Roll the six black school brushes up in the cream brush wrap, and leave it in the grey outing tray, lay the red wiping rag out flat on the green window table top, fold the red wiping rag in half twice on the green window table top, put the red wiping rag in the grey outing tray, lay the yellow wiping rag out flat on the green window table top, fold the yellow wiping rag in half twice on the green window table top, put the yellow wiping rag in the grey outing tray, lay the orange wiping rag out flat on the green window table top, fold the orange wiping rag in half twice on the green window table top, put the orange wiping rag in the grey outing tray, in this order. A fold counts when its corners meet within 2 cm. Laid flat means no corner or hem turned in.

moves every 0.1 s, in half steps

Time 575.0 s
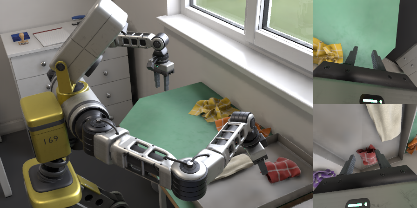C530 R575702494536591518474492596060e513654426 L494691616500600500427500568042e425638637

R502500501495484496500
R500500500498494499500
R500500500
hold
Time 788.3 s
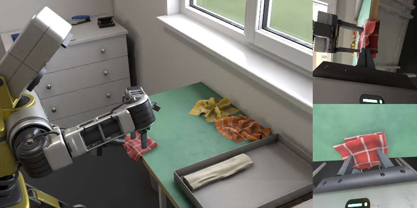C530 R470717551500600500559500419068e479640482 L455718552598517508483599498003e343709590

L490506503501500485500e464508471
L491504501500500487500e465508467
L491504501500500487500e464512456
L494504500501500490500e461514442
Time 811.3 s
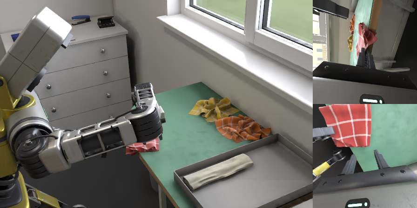C530 R485704535508599508595490530053e485635461 L460717550594527520474596494003e354715585

R514490439501494496500 L506488502497500514500
R512492439501494496497 L506484502496500518500
R511496436503496497500 L506480502495500520500e542498506
R507496437503496497500 L508478503497500522500e549496504
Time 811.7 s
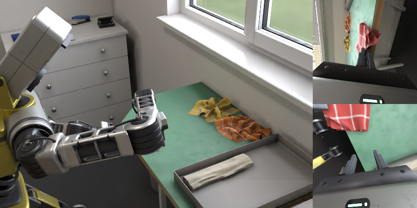C530 R488702521510599510593487533050e486634447 L462714551590539519462592492003e360715586

R504498438501496496500 L508476503497500522500e552498501
R502500439501496496496 L508474501495500521500e556498496
R499504441503496497500 L509474503495500521500e559498495
R493504445503496497500 L509472503495500521500e561494493
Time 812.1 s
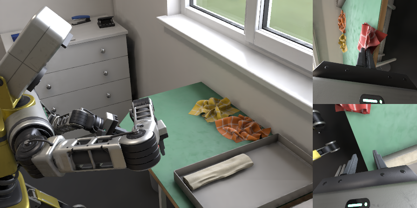C530 R488702508513598513592483536046e484634432 L463708551582554518447584489003e372715586

R490506448503496497500 L508474503495500521500e564492492
R489506452501494496497 L508474503497500522500e563490490
R488508456501494496500 L508476503497500522500e561488487
R486506461504496495500 L508478501495500520500e557486488
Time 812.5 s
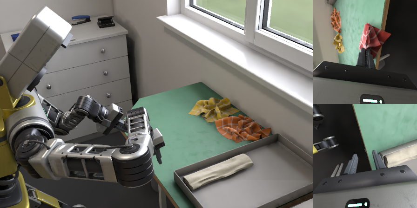C530 R485704499515598516590480539043e481636420 L465703552573567515435575486003e385712584

R484506465504496495500 L506482500495500520500
R483506469503496497496 L504486501497498516500
R486508474503496497500 L503492503498498512500
R489506482501496498500 L502496501
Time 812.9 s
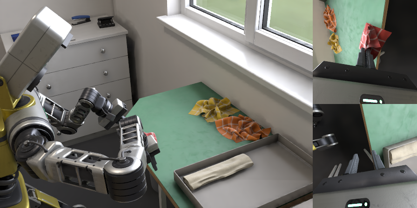C530 R482705492518597519588476541039e477639412 L466700552565574514427567484003e394710581

R494502492 L500498500499500502500
R498500499500500500500 L500500500
hold
hold
hold
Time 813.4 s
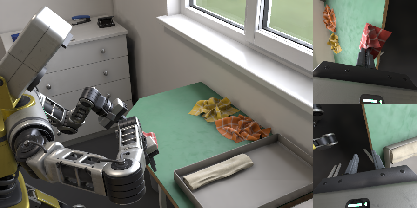C530 R482705492518597519588476542039e476639410 L466700552565574514427567484003e394710581

L500496500501500503500
L500492500501500504500
L500486500499500508500e524480510
L497480501498500512500e535460529
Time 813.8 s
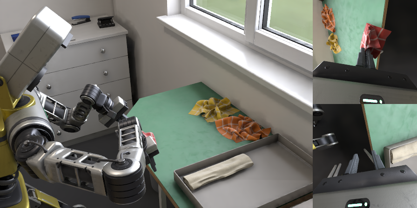C530 R482705492518597519588476542039e476639411 L466698552562577514424563484003e397708582

L496474501497502516500e542426563
L494470500496500518500e543406574
L490468503495500520500e538402564
L489464501495500520500e533408547
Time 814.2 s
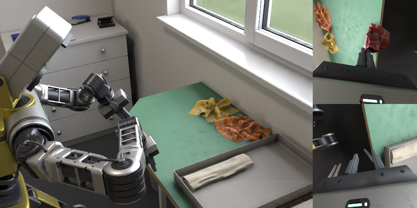C530 R482705492518597519588476542039e476639411 L464692552552585512417553483003e406690594

L487462500495500520500e528414537
L485462499495500520500e522420529
L482464498495500520500e516428522
L479464499496500518500e511434518
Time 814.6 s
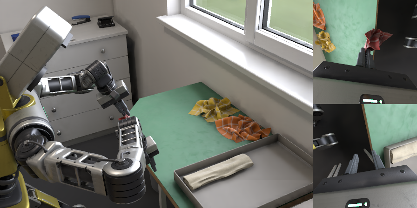C530 R482705492518597519588476542039e476639411 L461684552539592509410540481003e411673601

L475466498496500518500e507440515
L473470497495500520500e504444512
L473472497495500520500e504448508
L473474497496500518500e499452510
